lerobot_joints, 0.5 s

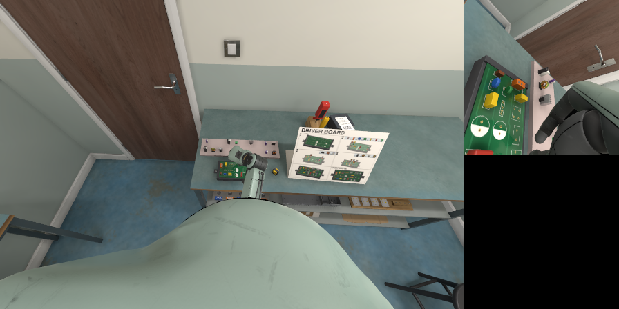R joints 0 3 93 31 -62 -84, 611 92 73, 43 -13 -89, 35 94 3, 3, tips 19 40 148, 21 72 150, 8 52 88, -13 48 79. Torso joints 790. Base. Camera 98 16 936, 52 12 -84, 23 -97 0
{"j1.pos": -0.3, "j2.pos": 3.4, "j3.pos": 93.2, "j4.pos": 31.0, "j5.pos": -61.7, "j6.pos": -84.0, "grip.pos": 2, "thumb_x.pos": 19.2, "thumb_y.pos": 40.1, "thumb_z.pos": 148.3, "index_x.pos": 21.3, "index_y.pos": 72.1, "index_z.pos": 150.3, "middle_x.pos": 7.7, "middle_y.pos": 51.6, "middle_z.pos": 87.7, "ring_x.pos": -13.3, "ring_y.pos": 48.3, "ring_z.pos": 79.1, "t1.pos": 789.7, "forward.pos": 0.0, "left.pos": 0.0, "turn_left.pos": 0.0}

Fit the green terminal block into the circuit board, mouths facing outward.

{"j1.pos": -10.7, "j2.pos": 11.4, "j3.pos": 84.1, "j4.pos": 3.5, "j5.pos": -51.6, "j6.pos": -41.1, "grip.pos": 3, "thumb_x.pos": 19.2, "thumb_y.pos": 39.9, "thumb_z.pos": 148.3, "index_x.pos": 20.7, "index_y.pos": 71.5, "index_z.pos": 150.3, "middle_x.pos": 8.1, "middle_y.pos": 52.2, "middle_z.pos": 89.1, "ring_x.pos": -13.3, "ring_y.pos": 48.6, "ring_z.pos": 79.1, "t1.pos": 789.7, "forward.pos": 0.0, "left.pos": 0.0, "turn_left.pos": 0.0}
